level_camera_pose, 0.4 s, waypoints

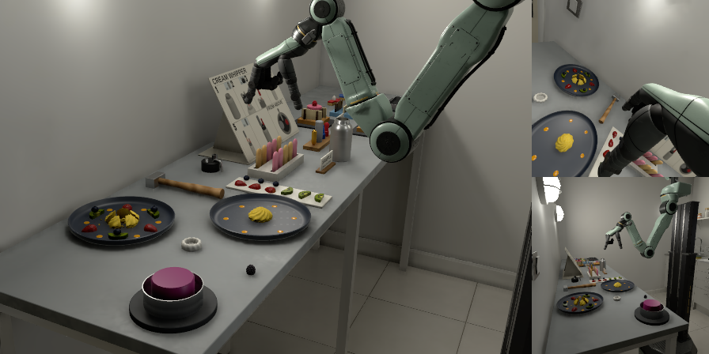R 27 371 1490, 0 100 0, -93 0 37, 81, tips 20 -13 147, 20 121 150, 8 53 89, -13 48 80. Base. Camera 672, 1 36 93, 100 -3 0
R507593622500600500407500537081t500500500i500500500m500500500r500500500 B500500500

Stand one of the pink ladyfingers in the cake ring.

R507592622500600500407500537080i500504498 B525500500
